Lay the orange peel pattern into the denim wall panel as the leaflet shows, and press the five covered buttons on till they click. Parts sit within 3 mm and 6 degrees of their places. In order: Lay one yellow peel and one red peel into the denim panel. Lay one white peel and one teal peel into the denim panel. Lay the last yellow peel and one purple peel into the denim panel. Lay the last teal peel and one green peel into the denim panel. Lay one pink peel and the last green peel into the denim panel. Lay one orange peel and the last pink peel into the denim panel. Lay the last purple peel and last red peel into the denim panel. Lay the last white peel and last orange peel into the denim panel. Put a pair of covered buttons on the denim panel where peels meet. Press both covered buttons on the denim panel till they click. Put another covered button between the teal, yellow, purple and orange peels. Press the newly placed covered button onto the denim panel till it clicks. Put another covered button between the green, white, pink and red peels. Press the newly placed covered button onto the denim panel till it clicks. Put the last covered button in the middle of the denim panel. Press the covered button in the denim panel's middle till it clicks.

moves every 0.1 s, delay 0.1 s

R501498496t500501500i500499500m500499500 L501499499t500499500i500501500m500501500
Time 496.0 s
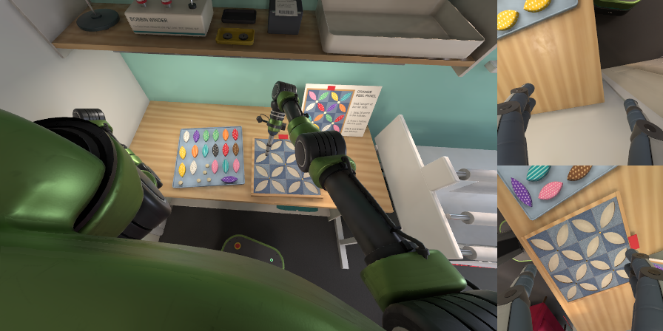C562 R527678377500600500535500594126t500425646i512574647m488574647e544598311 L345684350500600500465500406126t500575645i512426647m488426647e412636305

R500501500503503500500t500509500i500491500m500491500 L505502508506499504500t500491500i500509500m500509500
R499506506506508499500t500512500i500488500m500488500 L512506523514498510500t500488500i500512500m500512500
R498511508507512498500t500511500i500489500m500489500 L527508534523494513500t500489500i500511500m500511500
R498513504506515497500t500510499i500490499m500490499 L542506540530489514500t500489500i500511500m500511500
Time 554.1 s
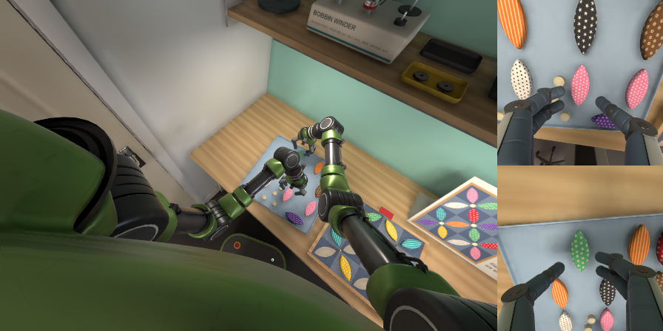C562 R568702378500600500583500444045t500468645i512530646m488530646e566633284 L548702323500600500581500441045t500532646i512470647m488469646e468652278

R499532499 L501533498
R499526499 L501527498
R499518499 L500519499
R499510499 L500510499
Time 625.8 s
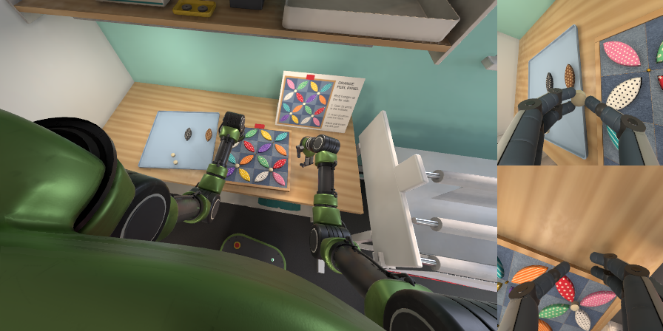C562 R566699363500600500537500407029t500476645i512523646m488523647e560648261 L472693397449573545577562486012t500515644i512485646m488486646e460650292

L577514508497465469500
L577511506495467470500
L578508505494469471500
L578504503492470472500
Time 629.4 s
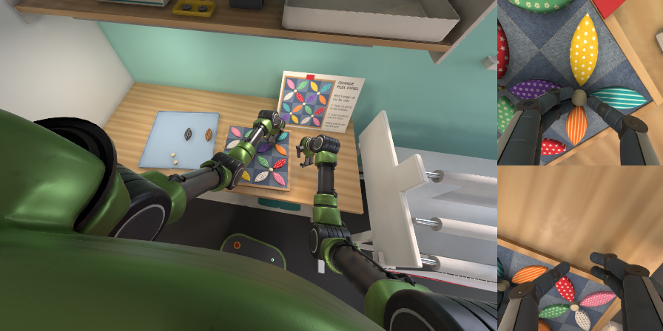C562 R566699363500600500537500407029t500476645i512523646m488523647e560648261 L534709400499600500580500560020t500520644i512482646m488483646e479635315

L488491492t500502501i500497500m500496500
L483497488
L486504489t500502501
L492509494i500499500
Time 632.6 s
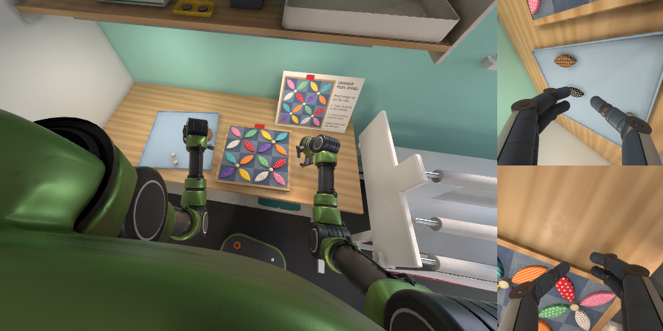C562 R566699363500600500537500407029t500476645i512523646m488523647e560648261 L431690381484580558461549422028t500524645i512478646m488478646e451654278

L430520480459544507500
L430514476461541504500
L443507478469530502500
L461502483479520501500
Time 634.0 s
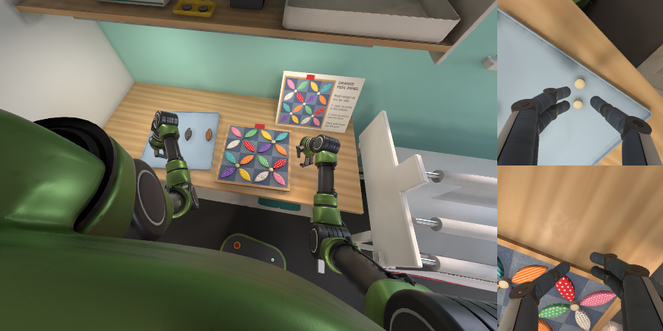C562 R566699363500600500537500407029t500476645i512523646m488523647e560648261 L398699370500600500410500456028t500524645i512478646m488478646e441649295

hold
hold
L500512497
L499525496
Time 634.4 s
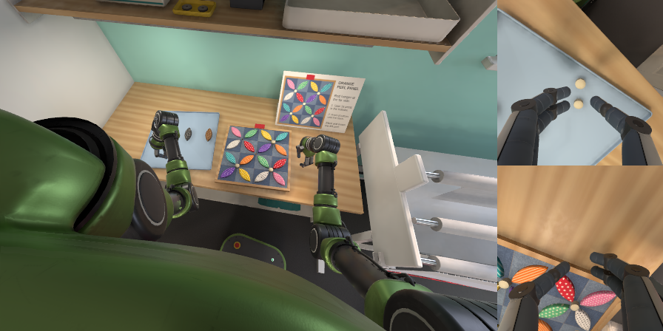C562 R566699363500600500537500407029t500476645i512523646m488523647e560648261 L399699370500600500410500456028t500524645i512478646m488478646e441649295

L499534495
L499533497500500500500
L500527498
L500519498
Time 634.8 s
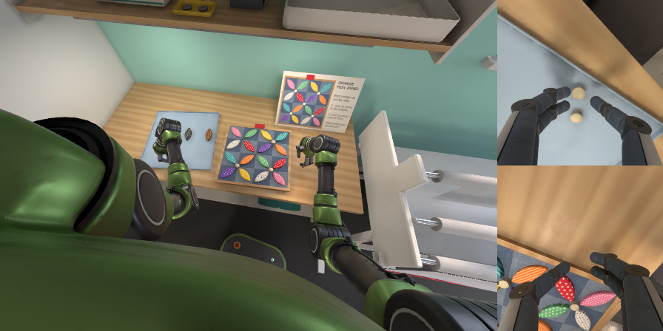C562 R566699363500600500537500407029t500476645i512523646m488523647e560648261 L398710369500600500410500456028t500524645i512478646m488478646e441649294

L500510498
L500505499
L501501499500500500500
hold
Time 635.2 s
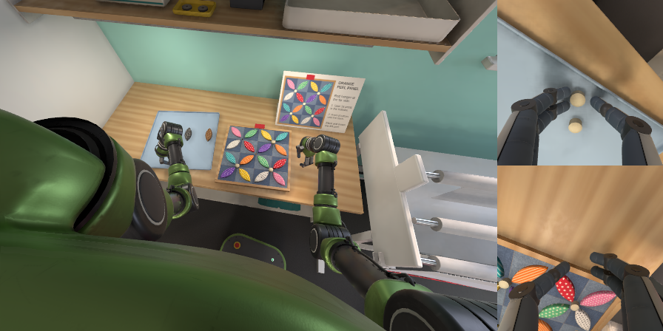C562 R566699363500600500537500407029t500476645i512523646m488523647e560648261 L398715369500600500410500456028t500524645i512478646m488478646e441649295

hold
L500499499
hold
Lt500497500i500503500m500503500
Lt500496500i500504500m500504500
Li500504500
Lt500496500i500504500m500504500
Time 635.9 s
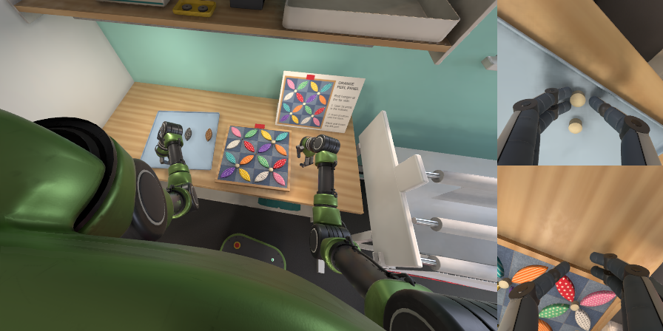C562 R566699363500600500537500407029t500476645i512523646m488523647e560648261 L398715369500600500410500456023t500521645i512480646m488481646e441649295

Lt500496500i500504500m500504500
Lt500496500
Lt500494498i500505499m500504499
Lt500486494i500511496m500511496
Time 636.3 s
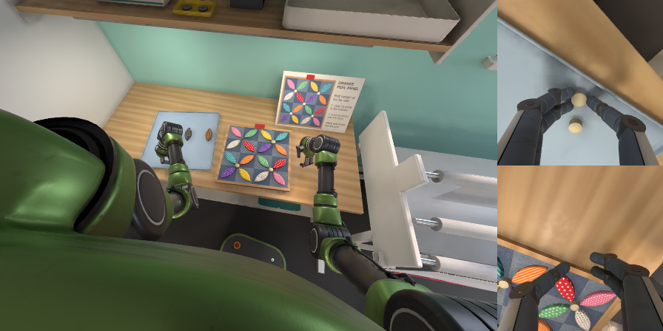C562 R566699363500600500537500407029t500476645i512523646m488523647e560648261 L398715369500600500410500456017t500517645i512484646m488484646e441649295

L501497499t500481491i500515494m500515494
L501489499t500484493i500513495m500513495
L504480500500501500500i500514495m500513495
L518471506500508500500t500486494
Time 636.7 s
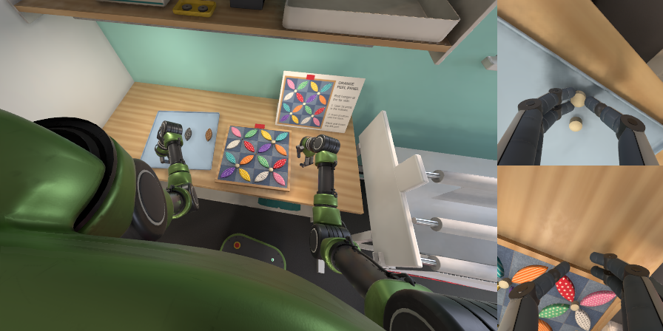C562 R566699363500600500537500407029t500476645i512523646m488523647e560648261 L398713369500600500410500456013t500515644i512485646m488485646e441649295

L536467513500516500500i500513495
L555470521500524500500t500486495
L567477526500528500500t500487495
L573485528500531500500
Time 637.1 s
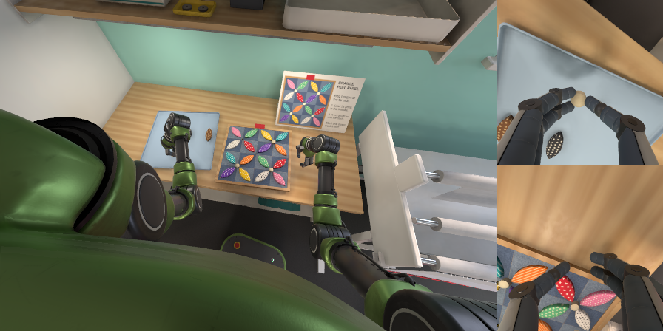C562 R566699363500600500537500407029t500476645i512523646m488523647e560648261 L412702374500600500403500476013t500515644i512485646m488485646e445650294

L574491529500532499500m500512496
L574495529500532499500t500487495i500512496m500511496
L574498529500532499500
L574499529501532499500i500511496
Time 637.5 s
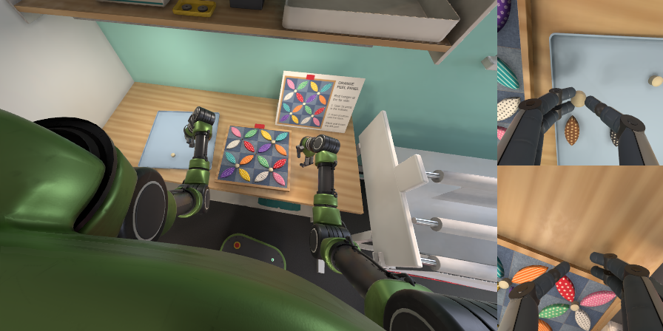C562 R566699363500600500537500407029t500476645i512523646m488523647e560648261 L437699385499600499401499514013t500515644i512485646m488485646e451649296

L574499529501532499500t500488496
L575499529501531499500
L575499529500531499500
L574499529500532499500t500489496i500510496m500510497
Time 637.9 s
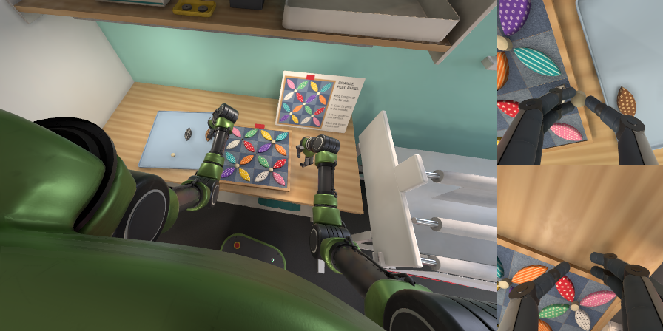C562 R566699363500600500537500407029t500476645i512523646m488523647e560648261 L464699395499600499414500551013t500515645i512485646m488485646e459647301

L571499528501531499500t500490496m500509497
L556499522501524499500i500509496
L538499514501516499500t500491497i500509497m500508497
L519499506501508499500i500508497
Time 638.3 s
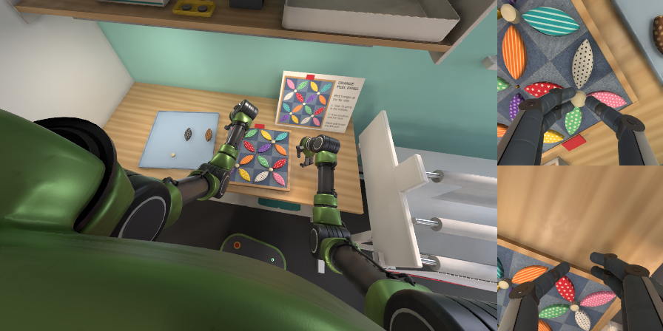C562 R566699363500600500537500407029t500476645i512523646m488523647e559648261 L487700404499600499436500577013t500516645i512485646m488485646e467642309

hold
hold
L499499500
Lt500491497
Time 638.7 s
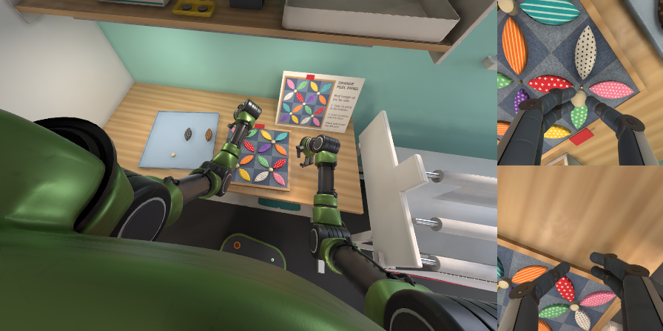C562 R566699363500600500537500407029t500476645i512523646m488523647e560648261 L490700406500600500440500580013t500516645i512485646m488485646e469641311

L499500500
L499508501
L498516502m500507497
L497522502
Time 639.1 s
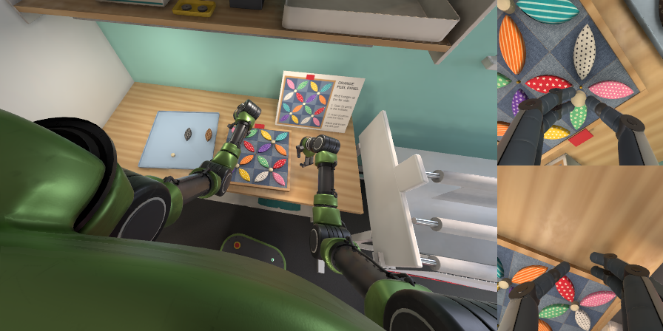C562 R566699363500600500537500407029t500476645i512523646m488523647e560648261 L490701406500600500440500580014t500516645i512485646m488485646e469640311

L498523501
L499519500
L500513499
L500507499
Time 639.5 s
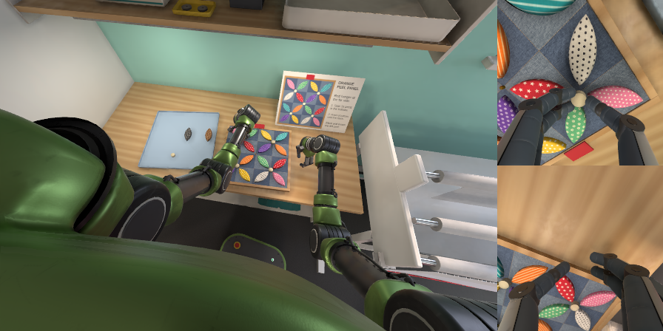C562 R566699363500600500537500407029t500476645i512523646m488523647e560648261 L489709407500600500440500580014t500516645i512485646m488485646e470639313

hold
hold
hold
hold
hold
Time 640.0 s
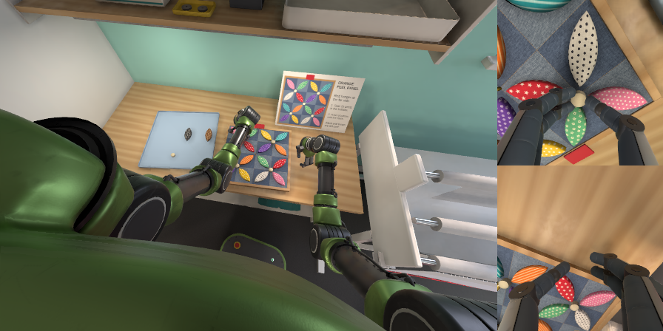C562 R566699363500600500537500407029t500476645i512523646m488523647e560648261 L489710407500600500440500580013t500516645i512485646m488485646e470639313

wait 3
L499501499t500495498i500505498m500505498
Lt500499500i500501500m500501500
Lt500501500i500499500m500499500
L500499499t500503500i500498500m500498500
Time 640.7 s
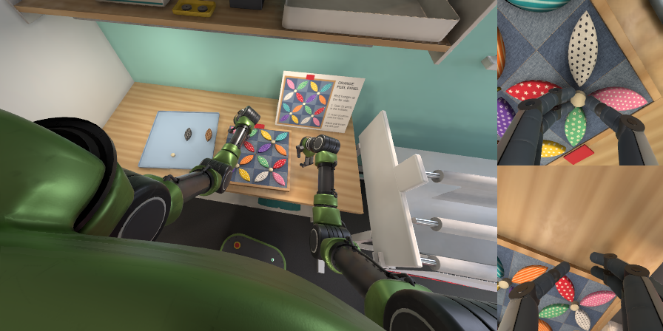C562 R566699363500600500537500407029t500476645i512523646m488523647e560648261 L489710407500600500440500580014t500515645i512484646m488484646e470639313

L500494499t500505500i500497499m500497499
L500488499t500507501i500496500m500496500
L501485497t500507501i500495500m500495500
L503485494t500504501m500497501
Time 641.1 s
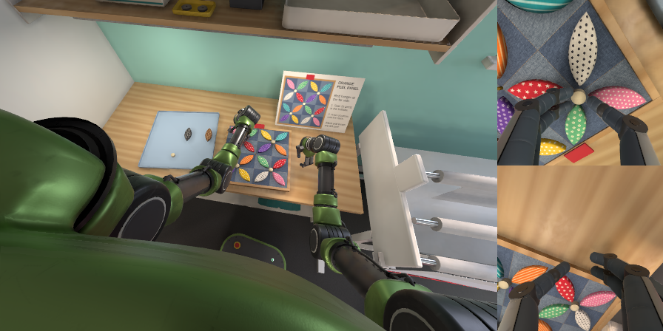C562 R566699363500600500537500407029t500476645i512523646m488523647e560648261 L489709407500600500440500580022t500520645i512481646m488481646e469639313

L507491487i500498500
L511496483
L510504486
L506509492
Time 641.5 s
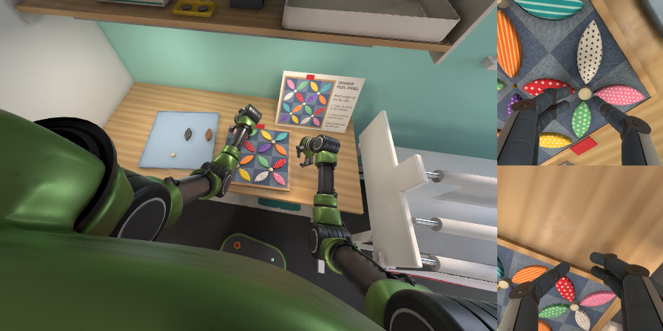C562 R566699363500600500537500407029t500476645i512523646m488523647e560648261 L491705404500600500440500580029t500524646i512478646m488478647e469641309

L501513497
L500512499
L499509499
hold
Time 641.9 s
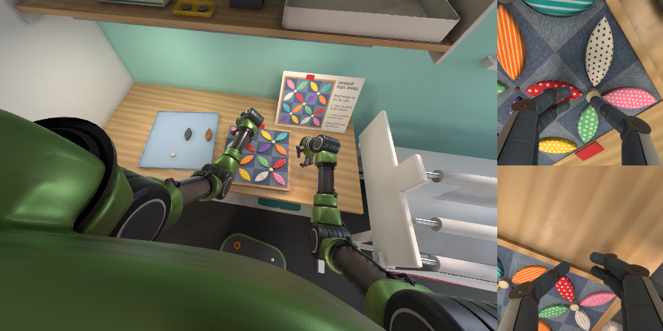C562 R566699363500600500537500407029t500476645i512523646m488523647e560648261 L493708402500600501440499580028t500523645i512478646m488478647e470642309

Lt500502501
L500506498
L500500498
L497493497498500499500t500503502
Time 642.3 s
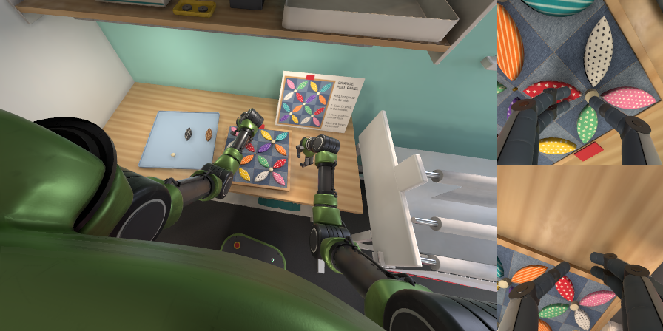C562 R566699364500600500537500407029t500476645i512523646m488523647e560648262 L493709403499600501440498580027t500522644i512478646m488478647e470641310

L483484494498495499500t500503502
L465476491499490499500
L447476487500484500500t500499499
L436482485500481500500
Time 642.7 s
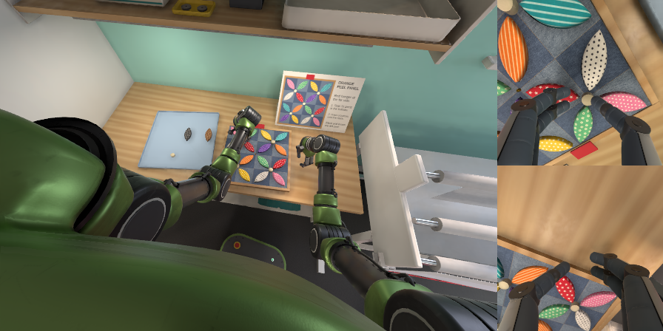C562 R566699363500600500537500407029t500476645i512523646m488523647e559648260 L487704401500600500435500576030t500525646i512478646m488478647e467643306

L431489484500479500500t500499499
L430493485500479500500
L430497484499478501500
L429498484499478501500
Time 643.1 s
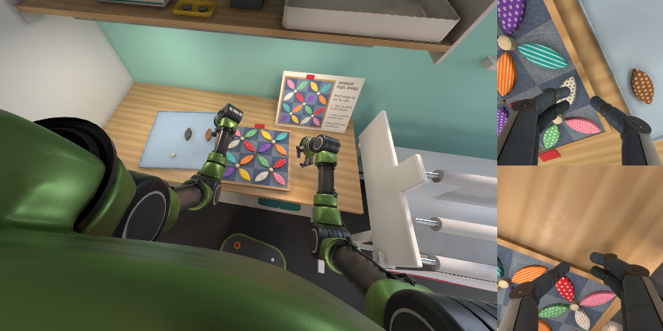C562 R566699363500600500537500407029t500476645i512523646m488523647e560648261 L464699396501600500419501559029t500524645i512478646m488478647e459647301

L429499484500479501500
L429499484500479501500
L430499483500479501500
L430499484500478501500
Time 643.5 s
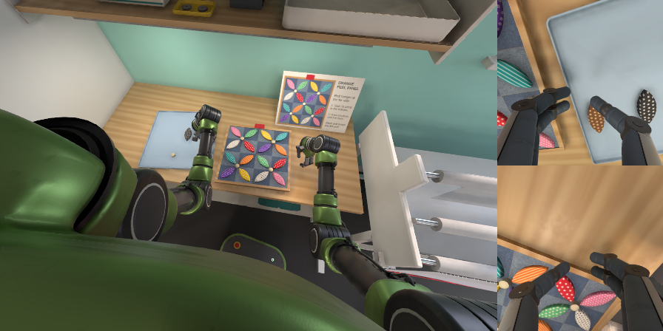C562 R566699363500600500537500407029t500476645i512523646m488523647e560648261 L439699391501600500406501535029t500524645i512478646m488478647e452649298

L430500484500478500500
L430499484500479500500
L430499484500479501500
L433499485500480501500
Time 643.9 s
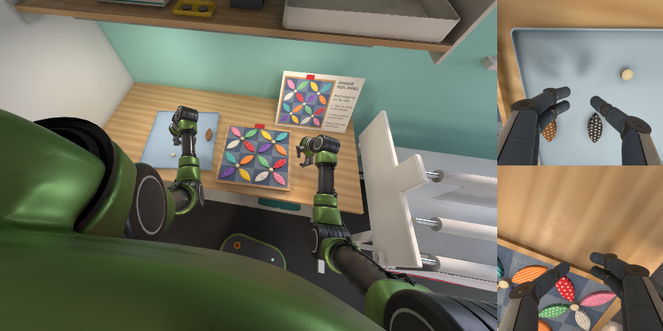C562 R566699363500600500537500407029t500476645i512523646m488523647e560648261 L414699386501600500400501509029t500524645i512478646m488478647e446648299

L447499487500484501500
L465499491500489501500
L483498495499494501500
L494499497
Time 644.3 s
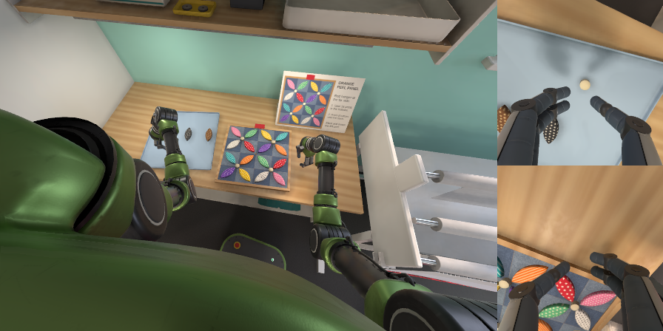C562 R566699363500600500537500407029t500476645i512523646m488523647e560648261 L394699381501600500401501489029t500524645i512478646m488478647e439646301

hold
hold
hold
L500511499501500500500
